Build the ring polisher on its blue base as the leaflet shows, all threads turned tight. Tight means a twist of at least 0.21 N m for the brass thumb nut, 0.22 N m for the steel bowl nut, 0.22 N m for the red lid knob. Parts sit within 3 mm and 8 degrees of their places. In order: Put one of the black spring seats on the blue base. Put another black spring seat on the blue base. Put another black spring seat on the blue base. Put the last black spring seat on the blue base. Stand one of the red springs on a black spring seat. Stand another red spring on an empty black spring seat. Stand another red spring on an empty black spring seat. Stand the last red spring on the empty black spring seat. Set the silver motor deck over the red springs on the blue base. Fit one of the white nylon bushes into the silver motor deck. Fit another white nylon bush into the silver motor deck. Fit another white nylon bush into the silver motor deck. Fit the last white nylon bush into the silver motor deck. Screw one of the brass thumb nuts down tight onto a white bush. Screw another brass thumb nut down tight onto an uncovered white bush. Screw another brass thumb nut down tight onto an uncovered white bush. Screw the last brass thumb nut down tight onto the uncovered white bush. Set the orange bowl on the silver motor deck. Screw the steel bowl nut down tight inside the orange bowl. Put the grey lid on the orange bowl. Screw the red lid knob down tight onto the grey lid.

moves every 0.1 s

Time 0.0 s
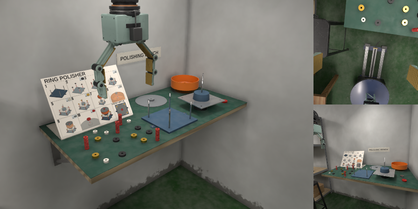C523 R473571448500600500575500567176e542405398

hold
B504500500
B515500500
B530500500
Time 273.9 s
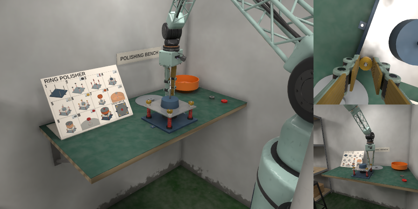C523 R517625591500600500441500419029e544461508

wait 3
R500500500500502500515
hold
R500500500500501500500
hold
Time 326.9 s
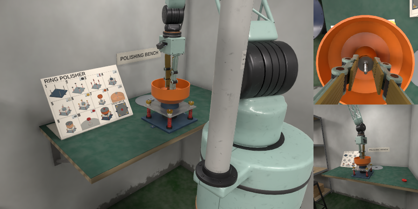C523 R515603562500600500460500592033e531416507

R500500501500541500500
R500500501500540499500
R500500501500540499500
R500500500500540500500
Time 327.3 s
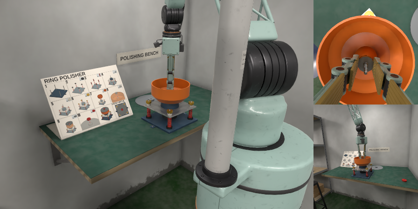C523 R515603562500600500519500598033e531416507

R500500500501541500500
R500500500500541500500
R500500500500540500500
R500500500500539500500
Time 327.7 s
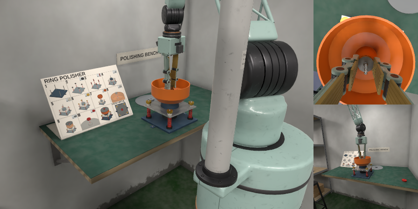C523 R515603562500600500573500568033e531416507

R500500500500539500500
R500500500500539500500
R500500500500539500500
R500500500500540500500
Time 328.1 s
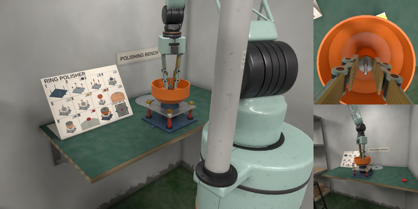C523 R515603562500600500599500515033e531416507

R500500500500540500500
R500500500500536500500
R500500500500529500500
R500500500500520500500
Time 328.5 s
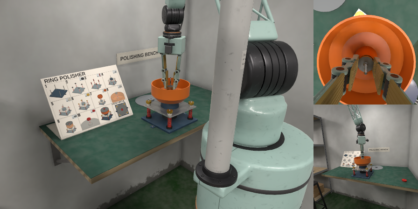C523 R515603562500600500592500462033e531416507

R500500500500509500500
hold
hold
R500500500500508500500
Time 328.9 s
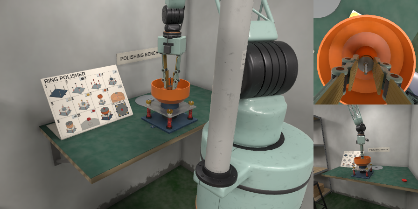C523 R515603562500600500589500454033e531416507

R500500500500517500500
R500500500500524500500
R500500500500530500500
R500500500500533500500
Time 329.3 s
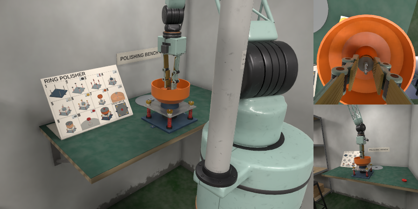C523 R515603562500600500568500426033e531416507

R500500500500533500500
R499500500500533500500
R500500500500497500500
hold
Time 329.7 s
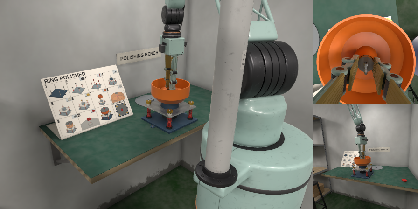C523 R515603562500600500544500410033e531416507

hold
hold
hold
R500500500500514500500
R500500500500527500500
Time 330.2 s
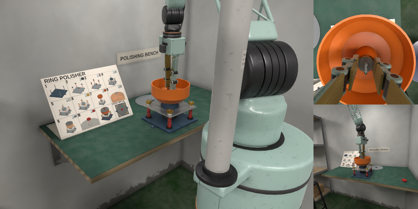C523 R515604562500600500542500409033e531416507

R500500500500522500500
hold
hold
R500499500
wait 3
R500498500
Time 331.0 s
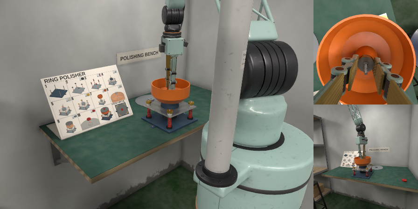C523 R515604562500600500526500403034e531416507

hold
hold
R500498500500502500516
hold
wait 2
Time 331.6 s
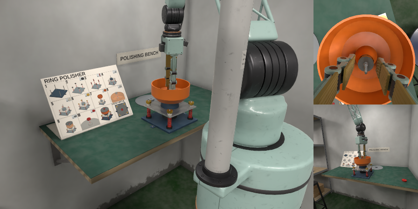C523 R515603562500600500524500403050e531416506

hold
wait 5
R500501500
hold
hold
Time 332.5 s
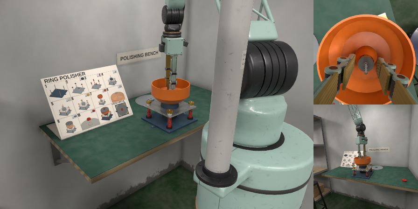C523 R515603562500600500524500403050e531416507

hold
R500495500
R500488500
R500476500500501500500
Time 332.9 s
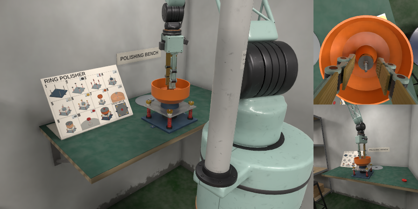C523 R515600562500600500524500403050e532414505

R500467500500501500506
R500463500500499500500
R499466502499498500500
R496477512499494499500
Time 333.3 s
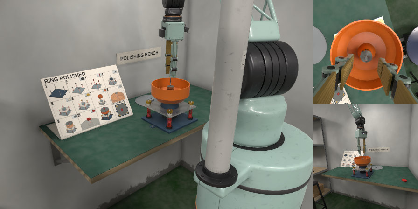C523 R515584563500600501526501403056e534407495

R492487523499490499500
R487499534499486500500
R484507540500484500500
R483513543500483500500
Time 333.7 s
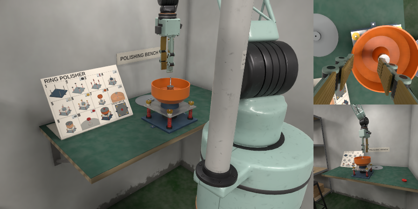C523 R509584578501600499546499411056e532411501

R483517543501483500500
R484521542502482501500
R485523540502482501500
R486525539502483501500
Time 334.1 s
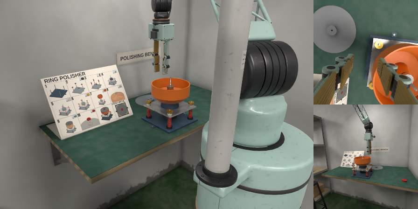C523 R503593596501600498568498427056e527424515

R486528538502483501500
R486530537502482501500
R486531535502482501500
R487534533503483501500
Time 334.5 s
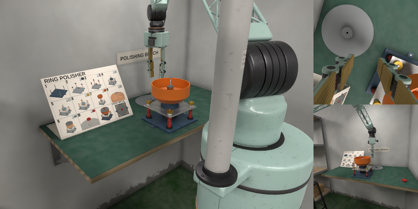C523 R497606612501600498585498447056e522440529

R488536532503483501500
R489538530503483501500
R490540528502483501500
R491541524502483501500
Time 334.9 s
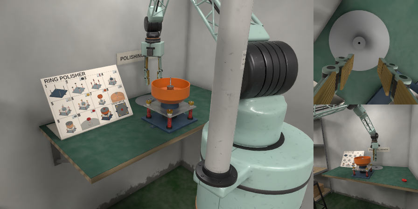C523 R492622624501600498596498471056e518457540

R492542522503483501500
R493540518503484501500
R495536514502486501500
R497527510502490501500
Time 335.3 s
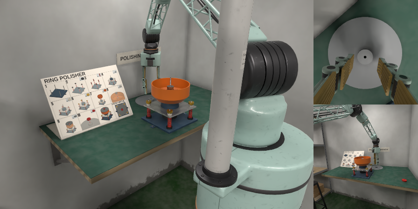C523 R489638631501600498600499493056e515473548

R499517506502494501500
R500507502502497501500
R500503501
hold
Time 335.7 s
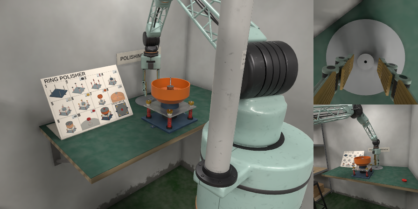C523 R489641633500600500600500498056e515477550

hold
R500504499
R500507497
R500512497
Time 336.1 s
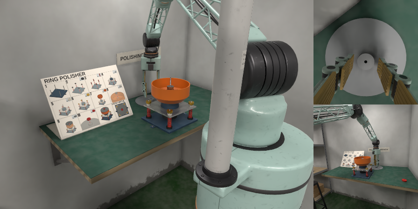C523 R489643632500600500600500497056e515477550

R500515498
R500513500
R500508500
R500503500501500500500
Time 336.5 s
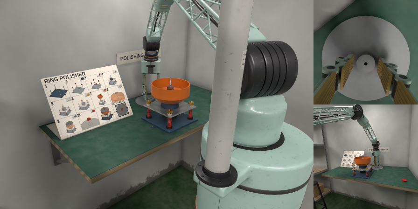C523 R489648632500600500600500497056e514481551

R500502500
hold
R500500500500500500472
hold
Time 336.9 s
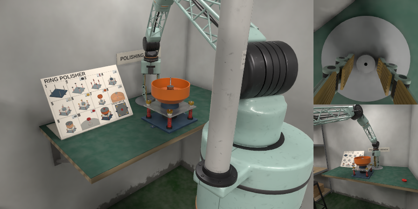C523 R489648632500600501600500497050e514480551

hold
hold
hold
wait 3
R500494500
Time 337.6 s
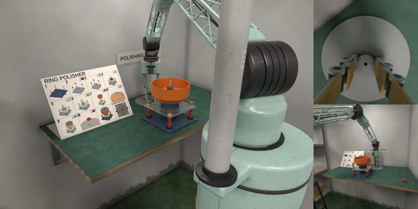C523 R489648632500600501600500497040e514480551

R500487499500499500500
R501474499499496500500
R501462498499494500500
R502452496499493500500
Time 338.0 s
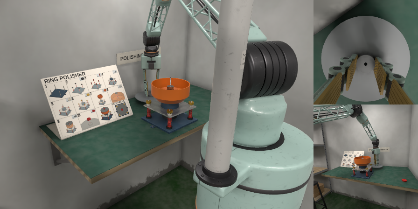C523 R489638631500600500600500503040e515473548

R503449492499492500500
R504448489499491499500
R505449486499491499500
R507451481499492499500
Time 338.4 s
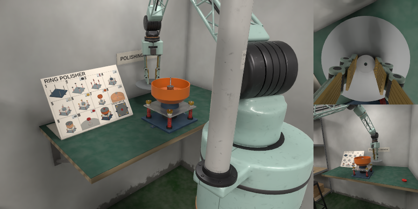C523 R491616626500600501599500516040e518455539

R509453477498492500500
R511455473498491500500
R513459469498492499500
R514463464498492499500
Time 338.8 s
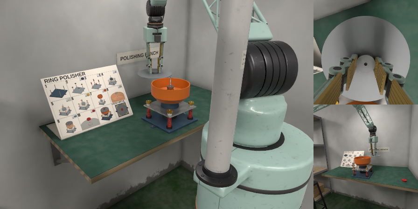C523 R495596615499600502596500528040e523437526

R515467461498491499500
R516473457498491499500
R517479454497492499500
R519484453497492499500
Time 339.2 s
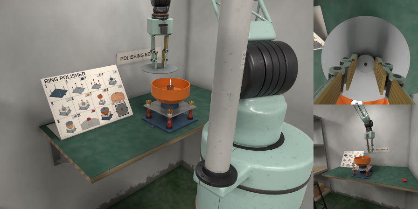C523 R502584596500600502591500541040e528420511

R520488452497492499500
R519494451498491499500
R518499450498491499500
R517503455498492499500
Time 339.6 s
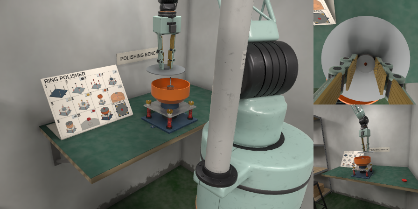C523 R510581575500600502585499552040e533409498

R515506462497494499500
R510507473497496499500
R505506485498497500500
R502503493
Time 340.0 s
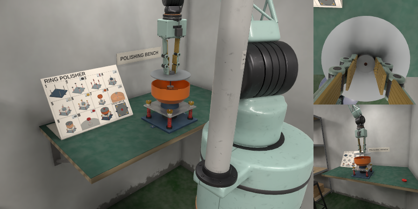C523 R515584563500600501581500558040e535406493

hold
hold
hold
R500504500
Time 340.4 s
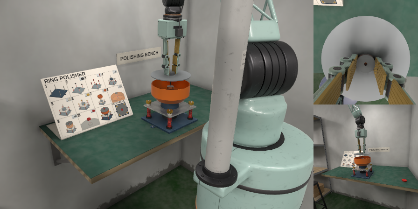C523 R515584562500600500581500559040e535406493

R500508500
R500510501
R500510500
R500514500
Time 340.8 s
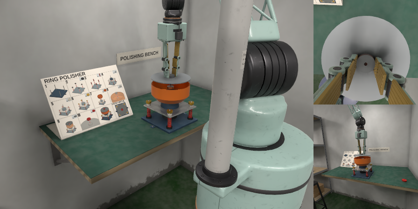C523 R515588563500600500581500559040e534408496

R500518500
R500516500
R500510500
R500503500
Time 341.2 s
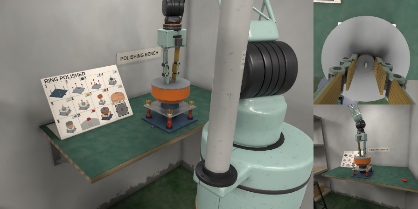C523 R515595562500600500581500559040e533411501

R500501500500500500516
hold
hold
hold
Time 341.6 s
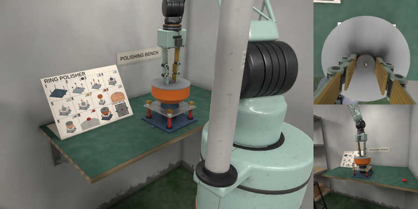C523 R515595562500600500581500559050e533411501

hold
hold
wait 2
R500494500
R500487500500500500497
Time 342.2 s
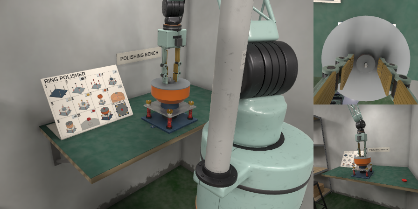C523 R515594562500600500581500559056e533411500

R500478500
R502474501500499500500
R510480507500494499500
R520490513499490499500
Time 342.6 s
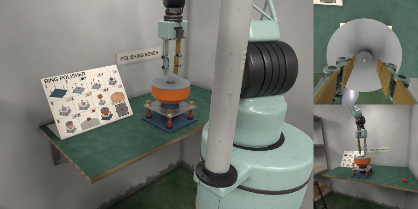C523 R517584563500600501579499562053e536406494

R528501521499486500500
R534507524500484500500
R536511525500483500500
R536513526501482500500
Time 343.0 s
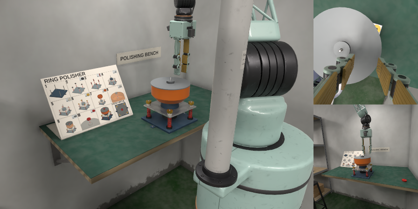C523 R531587573499600499562501578053e543410501

R536515525501483499500
R535516524501483499500
R535518524501483499500
R535518524502483499500
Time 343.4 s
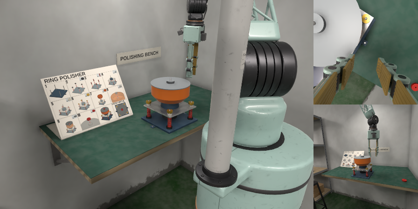C523 R546594584499600498539502592053e552417512

R535519524502482499500
R534519524502482498500
R533520524502483498500
R533521523501483499500
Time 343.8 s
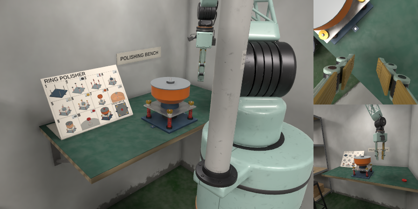C523 R561602595499600499513501599053e561425521

R534522523501483499500
R533522523502483499500
R532522523502483499500
R532523523502483499500
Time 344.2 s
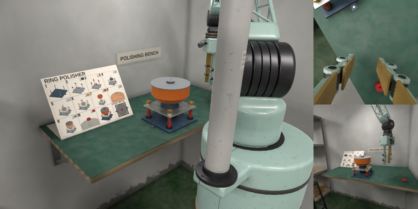C523 R576611605499600498486501599053e570436531

R531525523502483499500
R531525522502483499500
R531526521502483499500
R530527521502482499500
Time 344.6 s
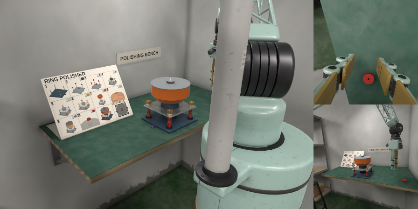C523 R590622614499600498461501592053e579448539

R529529521502482499500
R527530520502483499500
R525530518502484499500
R521527515502486499500
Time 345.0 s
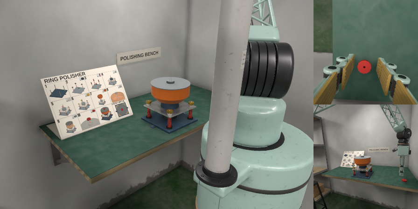C523 R602635623499600498438501578053e587463547

R515521510502490499500
R508513506502494499500
R503506503502497499500
hold
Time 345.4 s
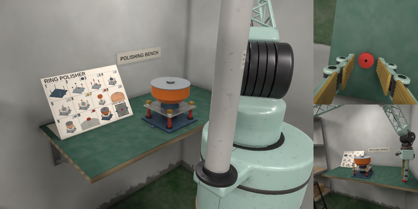C523 R607642626499600499429500571053e590469550

hold
hold
R499504500
R499508500
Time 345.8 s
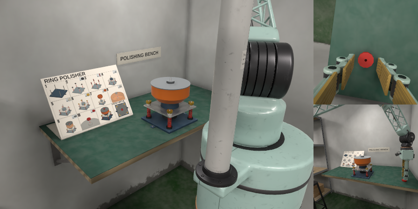C523 R606642626500600500429500571053e590469550

R500513500
R500516499
R500515499
R500510500
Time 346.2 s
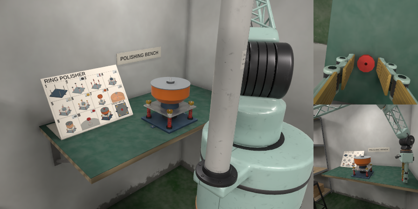C523 R606648626500600499429500571053e590473552

hold
hold
hold
R500500500500500500473
hold
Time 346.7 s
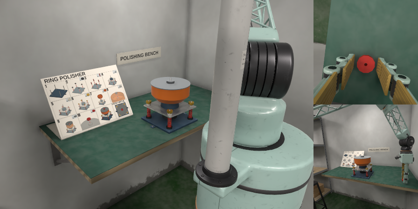C523 R606649626500600500429500571053e591474552

hold
hold
hold
hold
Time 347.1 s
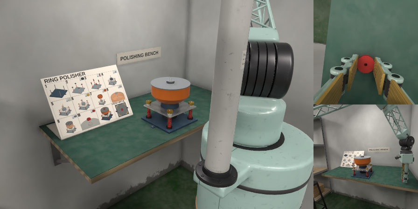C523 R606649626500600500429500571036e591474552

hold
hold
R497496498501499500500
R492490495501498500500
R484481489500496499500
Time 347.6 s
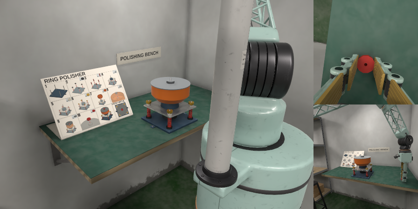C523 R604646624500600501428499569036e590471551

R477475484499495499500
R471470479499494500500
R467467476498492501500
R465467475498492501500
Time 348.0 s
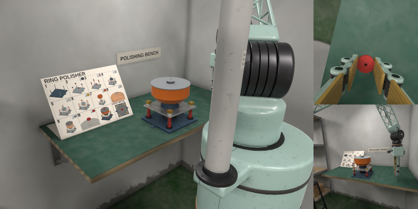C523 R591633615501600502421499561036e581456544

R464467475498492501500
R465468475497492501500
R465468475497492501500
R464469475498492501500
